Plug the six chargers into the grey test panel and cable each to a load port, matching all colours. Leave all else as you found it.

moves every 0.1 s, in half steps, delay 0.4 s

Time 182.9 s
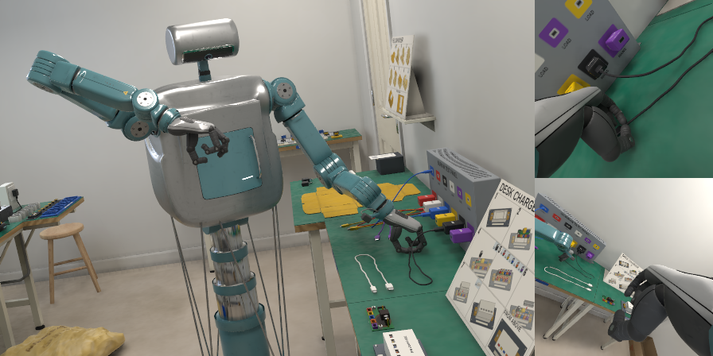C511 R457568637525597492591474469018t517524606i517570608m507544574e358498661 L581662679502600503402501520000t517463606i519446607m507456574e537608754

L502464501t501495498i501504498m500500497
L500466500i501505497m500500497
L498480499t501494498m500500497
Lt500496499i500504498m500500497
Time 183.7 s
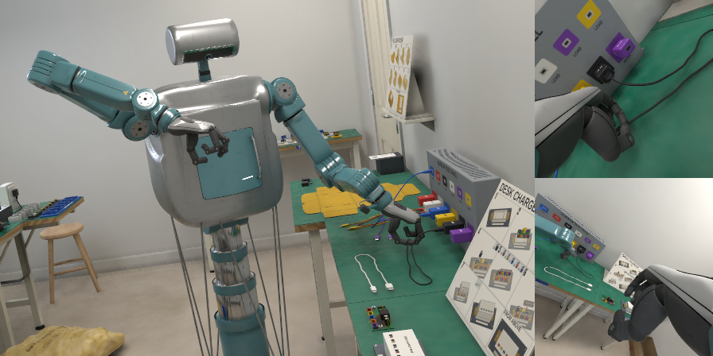C511 R457568637525597492591474469018t517524606i517570608m507544574e358498661 L580655680502600503402501521000t518462606i520448608m507456568e538608755

L506466509497512500500t501494497i501507496m500499498
L512452518496526499500
L515450528493538500500
L517452534493548500500t501493496i501507495m500500499
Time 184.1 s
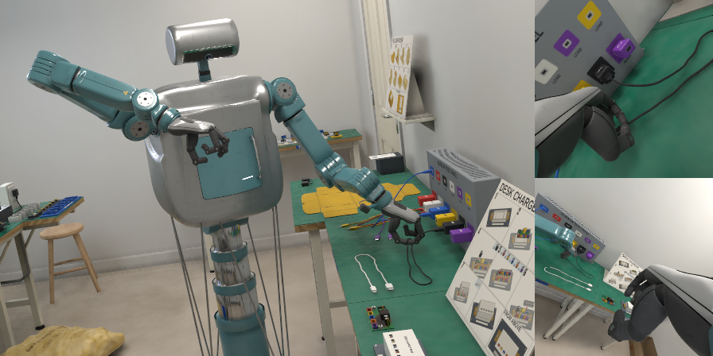C511 R457568637525597492591474469018t517524606i517570608m507544574e358498661 L580655679502600503402501521000t518462606i520447608m507456566e538608755

L520454538493552500500
L521454539491554499500t501491496i501509495e555444592
L520454538490554500500t501490495i500510494
L520452538490556500500t501489494i501511493
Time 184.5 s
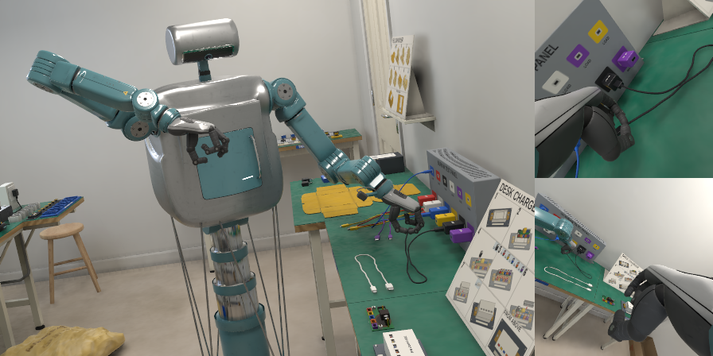C511 R457568637525597492591474469018t517524606i517570608m507544574e358498661 L582646683502600500407502537000t518462606i520448608m507455564e543606764

L521452537490556500500t502487492i503513491
L522454538490554500500t502485491i503514490
L521456539492554501500
L523456536492552501500
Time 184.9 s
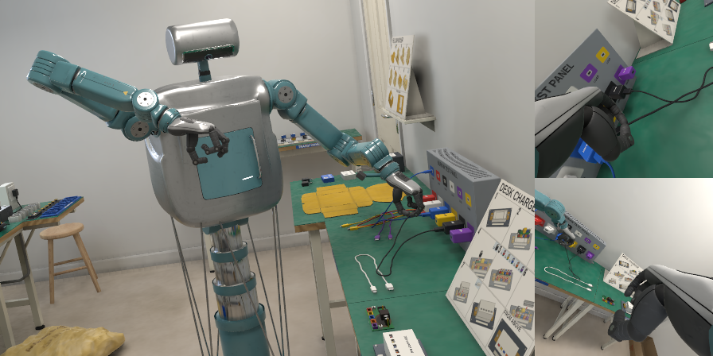C511 R457568637525596492591474469018t517524606i517570608m507544574e358498662 L586637691502600493428506569000t517462606i519448608m507455563e554595783

L527458531492548501500e522432518
L539468525493538500500e508478503
L548480519493530500500e504506488
L547490509494520501500
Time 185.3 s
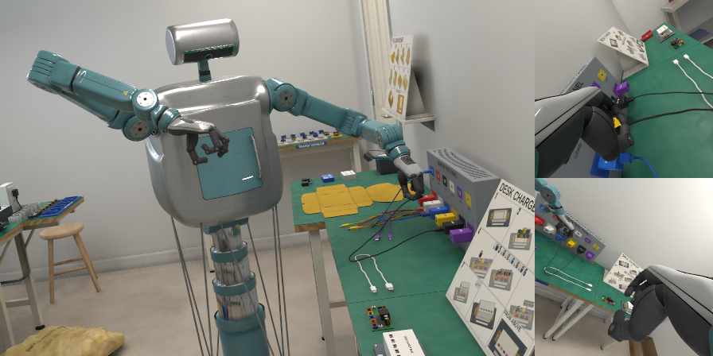C511 R457568637525596492591474469018t517524606i517570608m507544574e358498662 L590627699498599487461511592000t517462606i519448608m507455563e564574797

L541500504
L526504501
L512502501t502488493i502512492
L503500500501500498500t501492496i501509495m500499499
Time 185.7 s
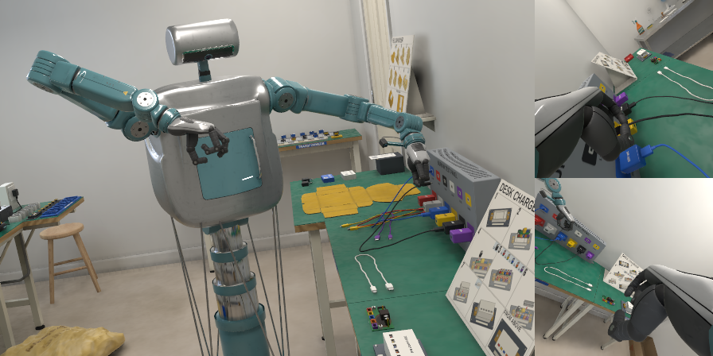C511 R457568637525596492591474469018t517524606i517570608m507544574e358498662 L598620704494598482489517598000t517461606i519448608m507455563e567566798

Lt501493497i501507496
hold
hold
hold
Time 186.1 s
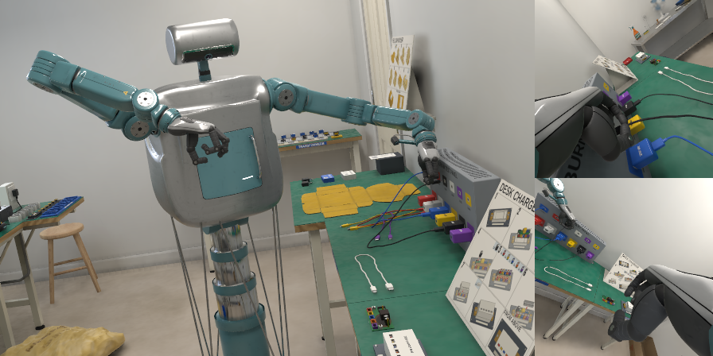C511 R457568637525597492591474468018t517524606i517570608m507544574e358498661 L604620704492598482493518598000t517462606i519448608m507455563e568568794

hold
hold
hold
L499502502498500499500
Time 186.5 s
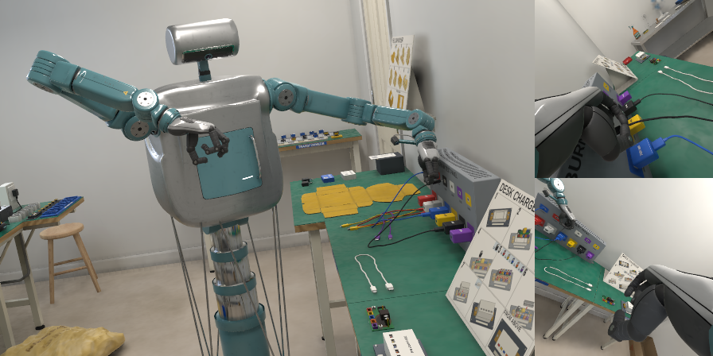C511 R457568637525597492591474469018t517524606i517570608m507544574e358498661 L604620704493598482493518598000t516462606i519448609m507454562e568567794

L499504502497500498500
L499506502494500498500
L500506500494500498500
L500506500495500497500
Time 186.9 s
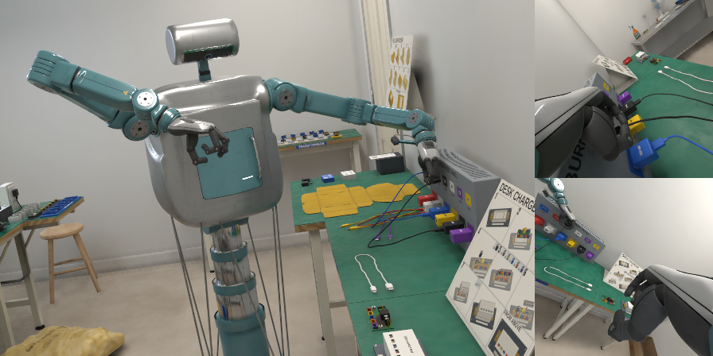C511 R457568637525597492591474469018t517524606i517570608m507544574e358498661 L604620704493598482493518598000t516462606i519448609m507454562e568567794

L499504502495502497500
L499504502494502498500
L500504500494500498500
hold
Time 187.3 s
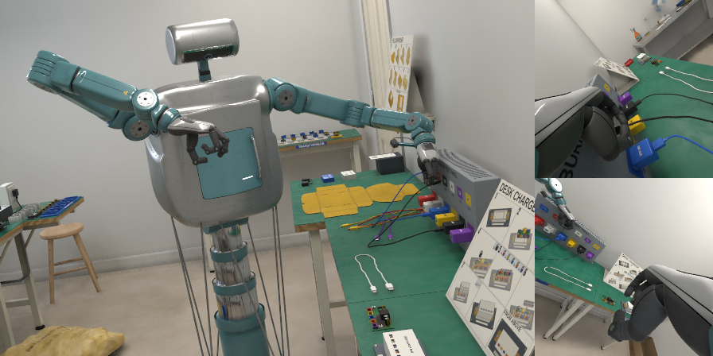C511 R457568637525597492591474469018t517524606i517570608m507544574e358498661 L604621704495597478493521597000t516462606i519448609m507454562e566570795

hold
hold
L502500501
L506498502
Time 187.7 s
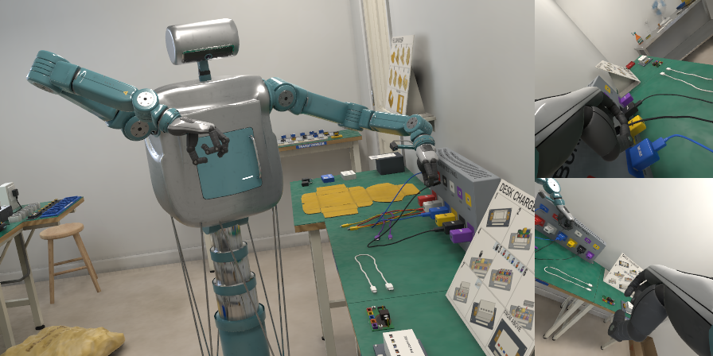C511 R457568637525597492591474469018t517524606i517570608m507544574e358498661 L604622704496597475494525597000t517462606i519448609m507454562e565572796

L507498500
L508500499
L506500499
L504500501
L507498500
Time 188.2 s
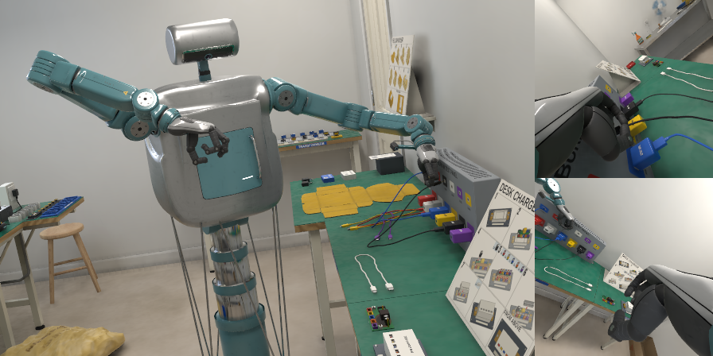C511 R457568637525597492591474469018t517524606i517570608m507544574e358498661 L605622705497597474494525597000t517462606i519448609m507454562e565572796

L507498500t502492496i502508494
L508498499t502491495i502509493
L510498500t502489494i502511492
Lt502488493i503512491
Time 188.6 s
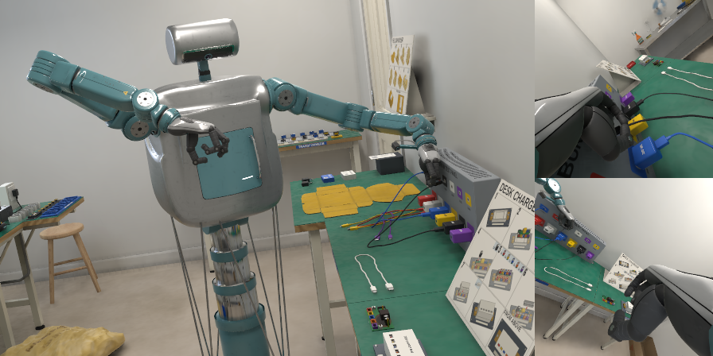C511 R457568637525597492591474469018t517524606i517570608m507544574e358498661 L606622704496597474494525597000t517462606i519448609m507454562e565572795

Lt502486492i502513490
Lt502485491i502514489
hold
L507496500498500499500
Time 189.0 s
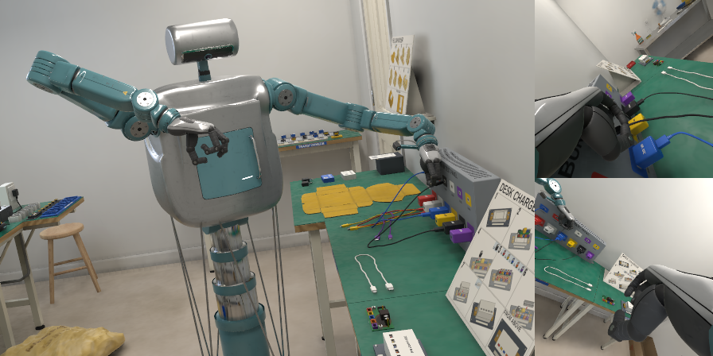C511 R457568637525596492591474469018t517524606i517570608m507544574e358498661 L607622704496597475494525597000t518462606i520448609m507454562e565573794

L510492500497500493500
L514488500499500487500
L519486501500500483500
L520484502500498483500
L523484502499498484500
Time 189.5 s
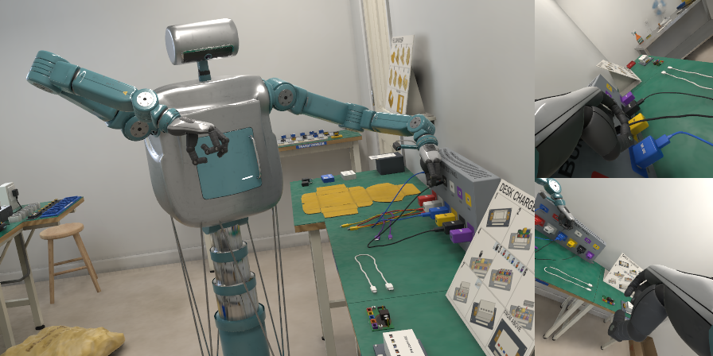C511 R457568637525596492591474469018t517524606i517570608m507544574e358498661 L607622704496597474495525597000t518461606i520448609m507454562e565573795

L526486501498498489500
L527490500
L526492501
L522492501
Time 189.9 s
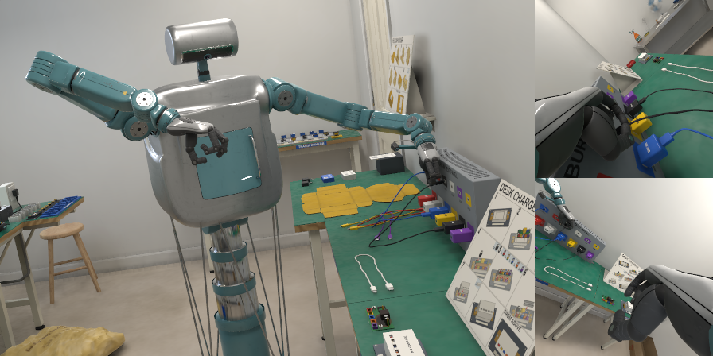C511 R456568637525596492591474468018t517524606i517570608m507544574e358498661 L607620704505597475497526597000t518462607i520448609m507454562e565572796

L520494499
L513496499e504490501
L504496498
L503496500
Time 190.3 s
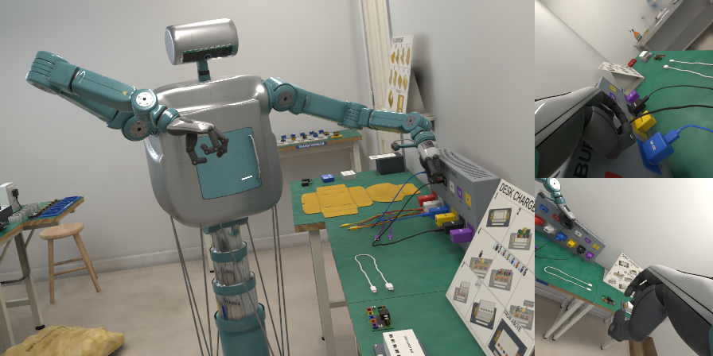C511 R456568637525596492591474469018t517524606i517570608m507544574e358498661 L609619705509596474498526597000t521461606i520448609m507454562e565571797

hold
hold
hold
Lm500501501
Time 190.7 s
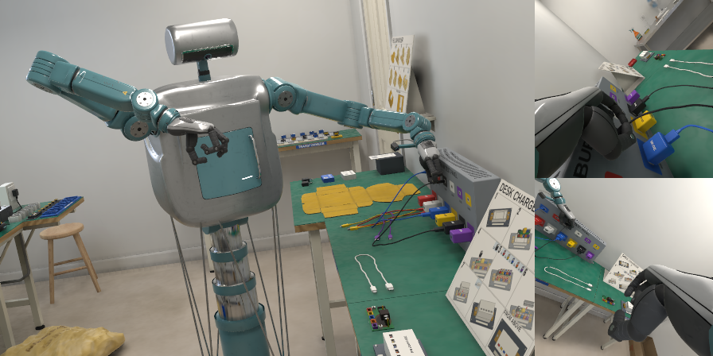C511 R457568637525596492591474469018t517524606i517570608m507544574e358498661 L609619705510596474498526596000t521461606i520448609m507454562e565570797

L504496498t499491494i501509492m500501503
Lt498502499i500496497m500502507
Lt497510500i498487498m500501506
Lt497512501i497485499m500502508
Lt498511502i497489501m499500506
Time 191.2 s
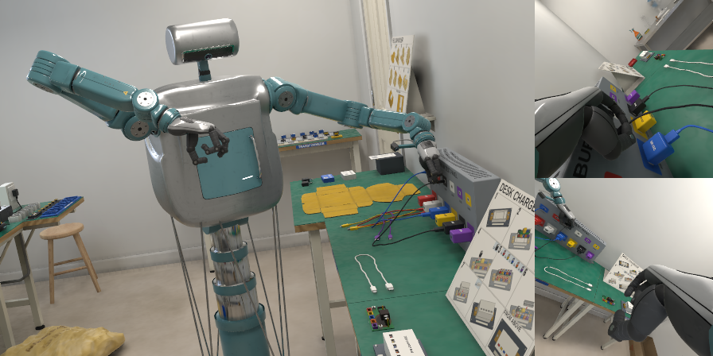C511 R457568637525597492591474469018t517524606i517570608m507544574e358498661 L609619705510596474498526596000t520461606i520448609m507455563e565570798

Lt499504500
Li499500500
L497498500t500499499
L480484501
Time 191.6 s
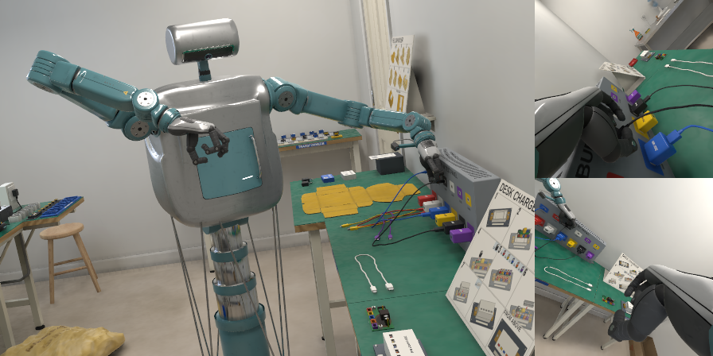C511 R457568637525597492591474469018t517524606i517570608m507544574e358498661 L609619704510596474498527596010t518471607i518435607m507457571e565570797

L460468501501502498500
L427464500507504490500
L400472503510504482500
L390486521514508473500
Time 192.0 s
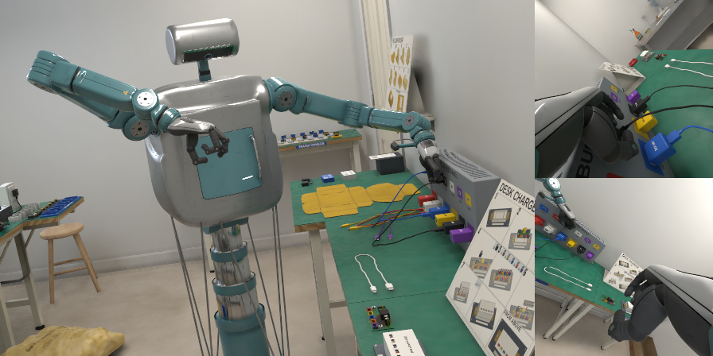C511 R457568637525597492591474469018t517524606i517570608m507544574e358498661 L609618704510596474498527596013t517473606i517433608m506457574e565570798

L403498547517508468500
L454506580515506472500
L508512603511506478500e417528566
L539516615509506484500e412532555
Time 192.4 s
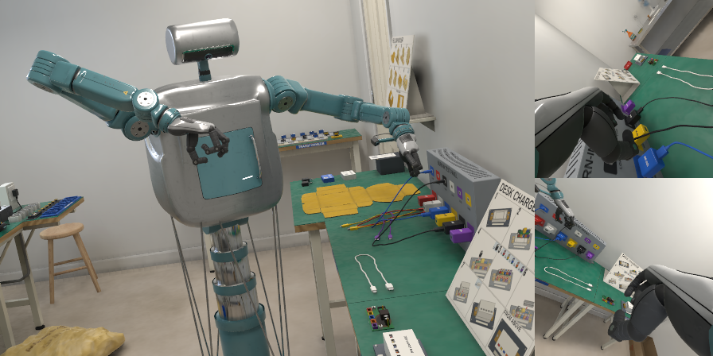C511 R457568637525597492591474469018t517524606i517570608m507544574e358498661 L592612705518596478503521598013t517473606i517433608m506457574e563565805

L549516615508504489500e418534540
L551514615507502490500e427534524
L553516613507502490500e439526518
L551516612505502489500e450520511
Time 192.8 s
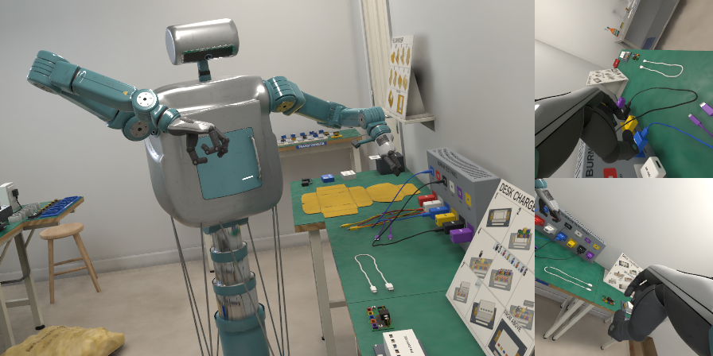C511 R457568637525597492591474469018t517524606i517570608m507544574e358498661 L586613723536592486510511599013t517473606i517433608m506457574e548570818

L549518611507502490500e459524503
L547528599507502490500e472522498
L543542584507502490500
L535556559505502493500
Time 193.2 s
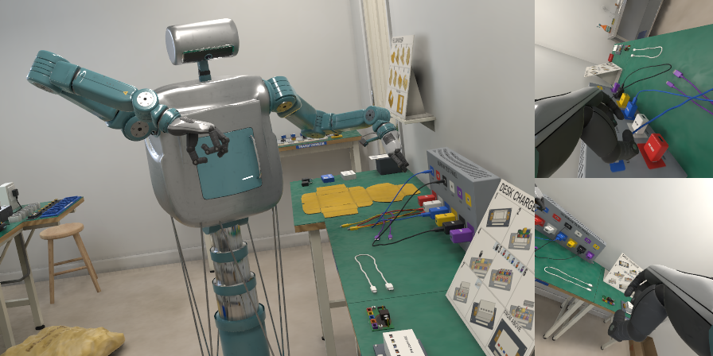C511 R457568637525597492591474469018t517524606i517570608m507544574e358498661 L597616748543590489513506599013t517473606i517433608m506457574e532577824

L526566533
L520570514501500498500
L514568505
L510566500
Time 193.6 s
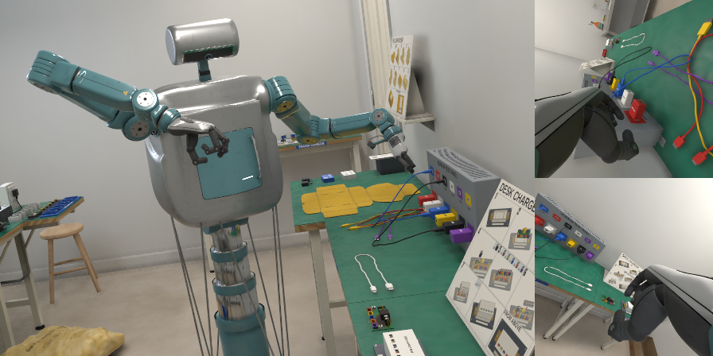C511 R457568637525597492591474469018t517524606i517570608m507544574e358498661 L607623768548587492515501599013t517473606i517433608m506457574e526581824

L510566500
L510566500
L510564500501500498500
L510558500
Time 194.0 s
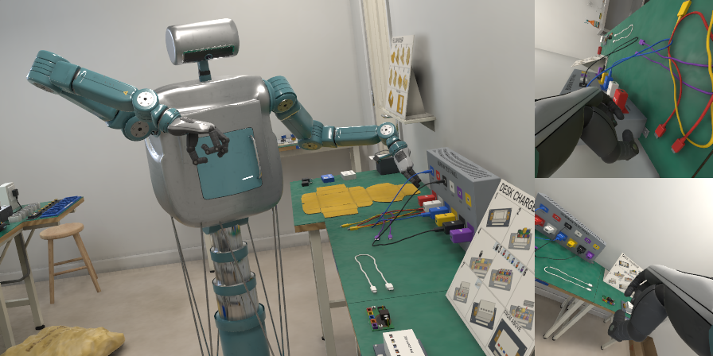C511 R457568637525597492591474469018t517524606i517570608m507544574e358498661 L611638770549587492515501599013t517473606i517433608m506457574e527586820

L507550500
L506528499
L503510500
L500500500
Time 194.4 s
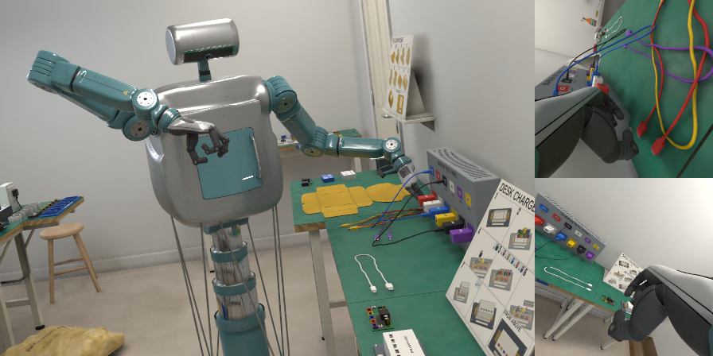C511 R457568637525597492591474469018t517524606i517570608m507544574e358498661 L613652770549587492515500599013t517473606i517433608m506457574e529591815

hold
hold
L500504500504500501500
L500508497508500499500
L500510497510500497500
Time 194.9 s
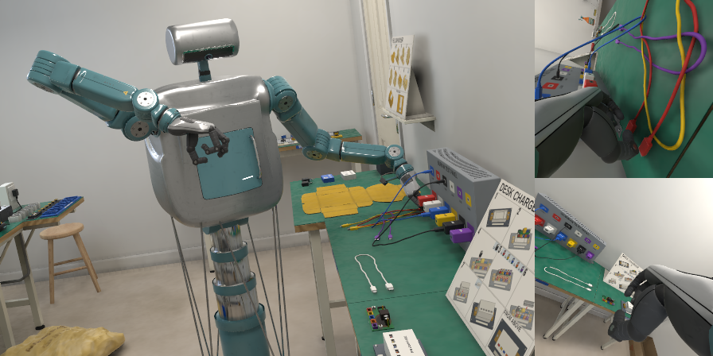C511 R457568637525597492591474469018t517524606i517570608m507544574e358498661 L614657770550587492515500599013t517473606i517433608m506457574e531594811

L500510497507500497500
L499510494506500499500
L498508489
L499504484503500500500
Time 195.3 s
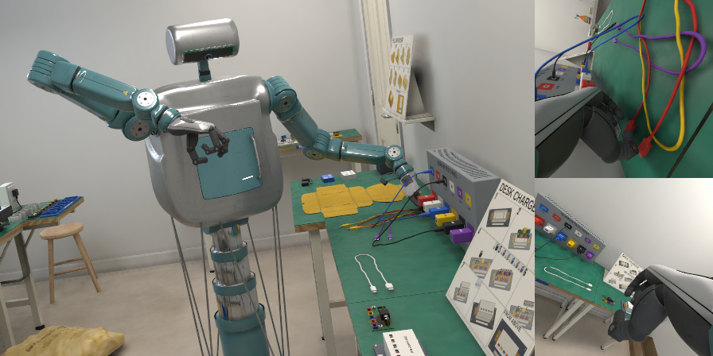C511 R457568637525597492591474469018t517524606i517570608m507544574e358498661 L614658770550586496515496599013t517473606i517433608m506457574e531594811

L498500479
L499500484497500500500
L499502494494500501500
L499502502492500501500
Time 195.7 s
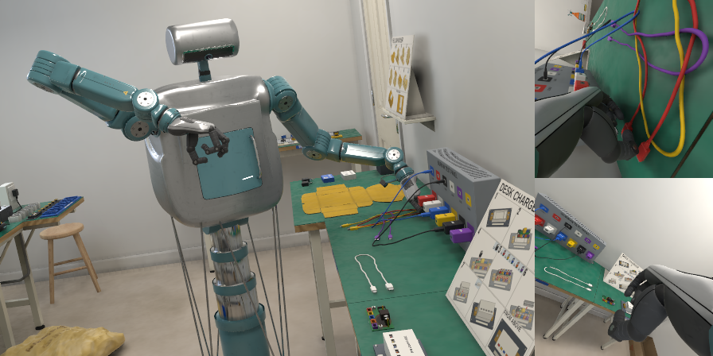C511 R457568637525597492591474469018t517524606i517570608m507544574e358498661 L614660769551586499515493599013t517473606i517433608m506457574e531594811

L499504504492500501500
L500508503493500500500
L500510503494500501500
L500508503t501500500
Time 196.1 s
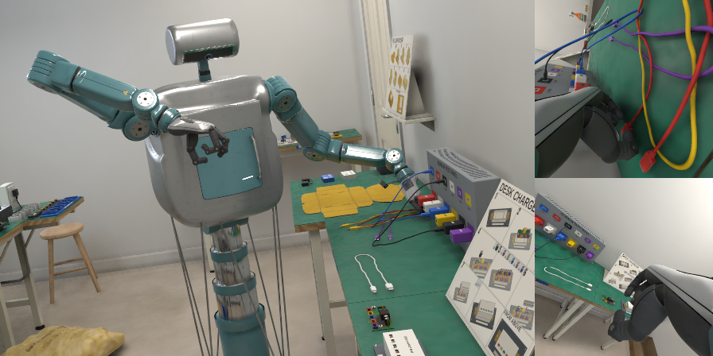C511 R457568637525597492591474469018t517524606i517570608m507544574e358498661 L613660766551586497515495599013t517473606i517433608m506457574e531595810

Li500500501
L500506503500500500500
hold
Lt501500501
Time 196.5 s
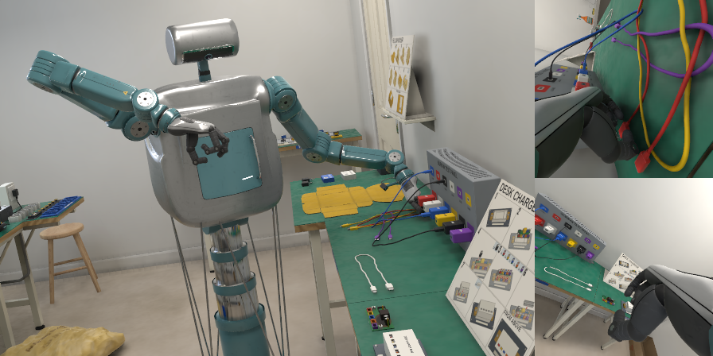C511 R457568637525596492591474469018t517524606i517570608m507544574e358498661 L613661767550586492515500599013t517473606i517433607m506457574e531596809

Lt501498501i500502501
L500508503502510501500t500495501i500504501
L500508503502518501500
L500508503500516500500i501505500
L499508504i501505500
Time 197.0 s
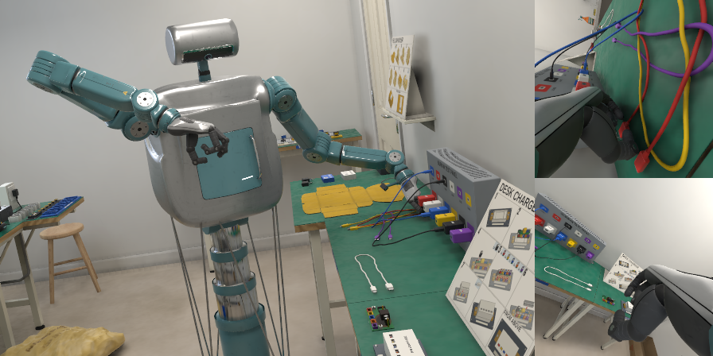C511 R457568637525596492591474469018t517524606i517570608m507544574e358498661 L614661767550586492515501599013t517472606i517433607m506457574e531596809

Lt501499500i501505500
Lt501499500i501505500
Lt501498500i500500501
Lt501498498i500504498m500500499
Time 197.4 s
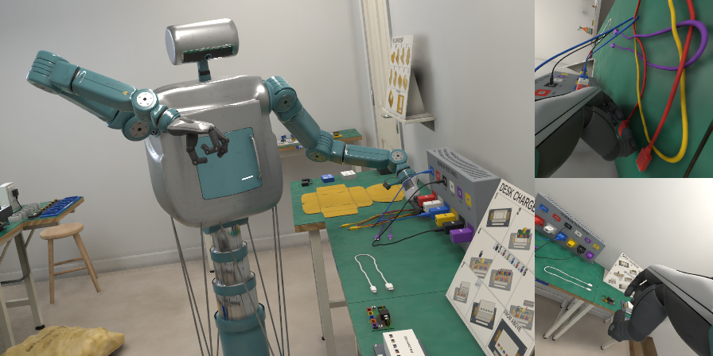C511 R457568637525597492591474469018t517524606i517570608m507544574e358498661 L614661766549586487524501597007t517468607i518435608m506457574e534595808

Lt501492496i501508496m500500497
L500504503t502489493i502513493
L499490502m500500497
L499474502503500500500t502488494i503513494m501500497
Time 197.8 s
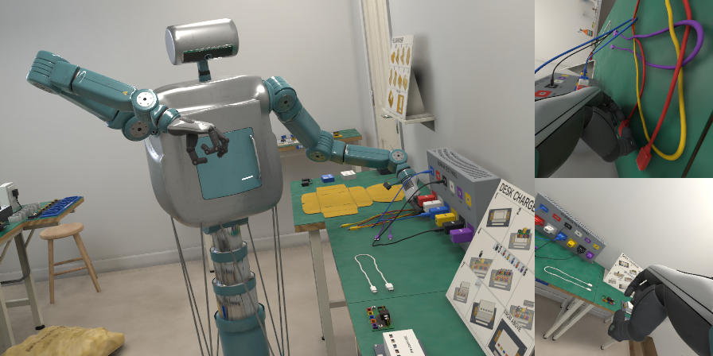C511 R457568637525596492591474469018t517524606i517570608m507544574e358498661 L614661766549586487524501597005t517467606i518438608m506457574e534595808

L500464500t501489495i502512495m501500497
L500468500t500493497i501508497m500500497
L500480500t500495498i500506497m500500497
Lm500500497
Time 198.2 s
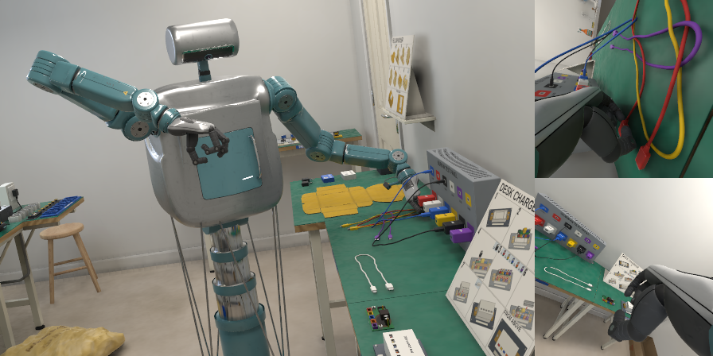C511 R457568637525597492591474469018t517524606i517570608m507544574e358498661 L614660767549586487524501597004t518466605i518439607m506456571e533595808

Lm500500497
hold
L497498500t500494497i501507496m500499498
L488482499t500493497i501508496
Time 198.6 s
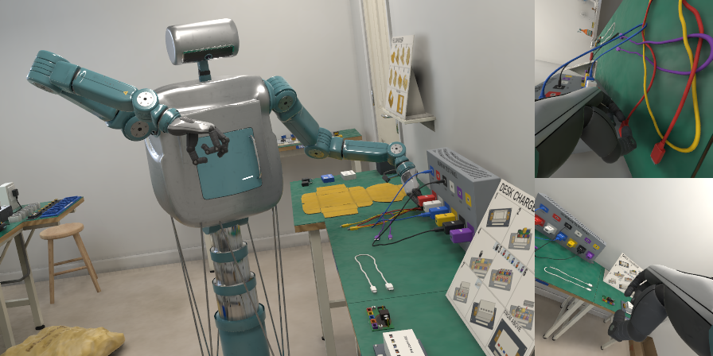C511 R457568637525597492591474469018t517524606i517570608m507544574e358498661 L613654767549586488524500597004t518467606i518440608m506456567e533593811

L475464497m500499499e479484529
L456452486499496502500t501491496i502509495e464480538
L440450470499490502500
L429462448497486500500
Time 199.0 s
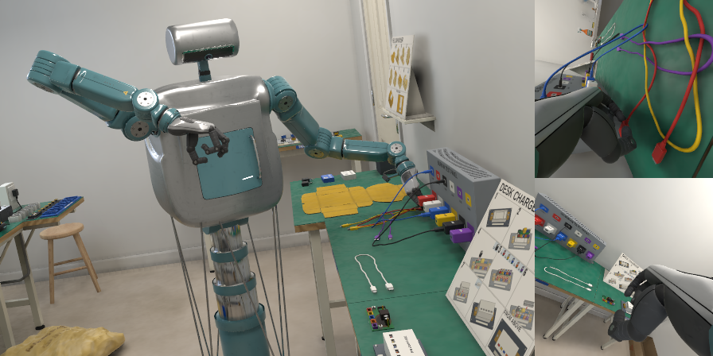C511 R457568637525597492591474469018t517524606i517570608m507544574e358498661 L613654767549586488524500597004t518467606i518440608m506456564e533593811

L425476430496482502500t500491496
L426484424495480504500
L437488429495482504500t501490496i502510495
L475498446496486502500t501491496i501509496
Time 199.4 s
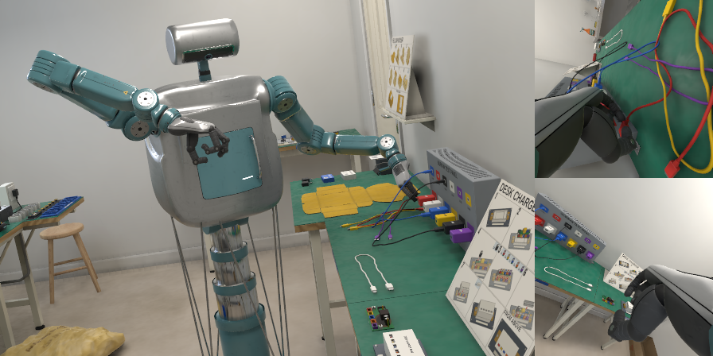C511 R457568637525597492591474469018t517524606i517570608m507544574e358498661 L605645764549587490521500598004t518467606i518440608m506455563e525589818

L511508464497490500500t501490496i501510495
L531514480t502488494i502512493
L533512494t502491496i502510495e524510483
L522506501t501491496
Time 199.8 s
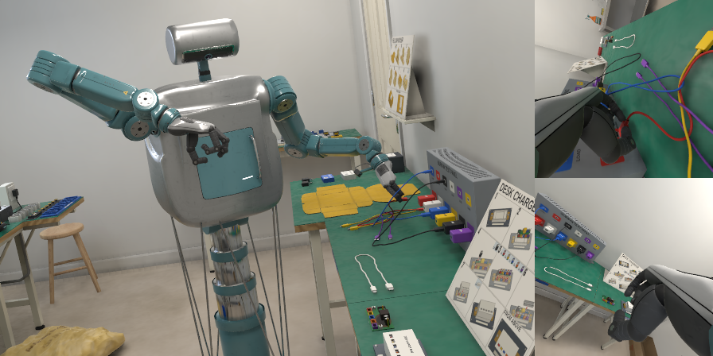C511 R457568637525597492591474468018t517524606i517570608m507544574e358498661 L590641749549587494508503600004t517466606i519440608m506455563e515592819

hold
hold
hold
L500500500498498499500
